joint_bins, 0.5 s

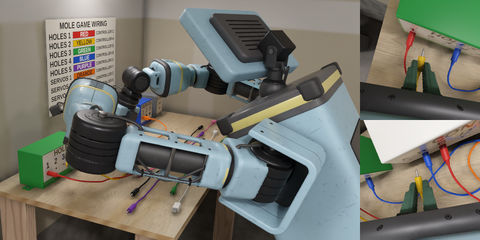R joints 136 8 -96 71 96 -71 65, 627 38 72, 26 22 -94, 2 -97 -23, 11. L joints 140 44 -99 99 -94 84 -110, 595 245 70, 29 7 -95, 26 -97 1, 11. Torso joints 316. Base. Camera -98 960 506, 44 -85 -30, -88 -48 6

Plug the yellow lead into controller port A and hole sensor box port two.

120 123 129 115 133 136 96 0 121 130 128 123 126 117 100 0 129 128 128 128
